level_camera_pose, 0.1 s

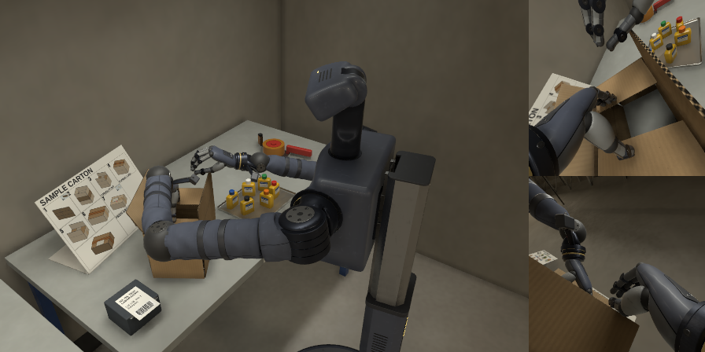R -250 786 1279, -88 44 -15, -44 -90 -7, 5, tips 15 37 124, 21 57 125, 4 57 125, -12 58 121, -27 60 109. L -321 891 1198, 0 100 1, 9 1 -100, 96, tips 16 8 123, 21 -105 125, 4 -106 125, -13 -107 122, -28 -105 102. Base. Camera 1088, -1 54 84, 100 2 0
R438696570412544485456410493005t500500500i500500500m500500500r500500500l500500500 L420723550500600501509501400096t500500500i500500500m500500500r500500500l500500500 B500500500

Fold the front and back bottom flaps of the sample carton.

R433698570412544485456410493005 L420723549500600500509500400096t502501500i500499500m500501500
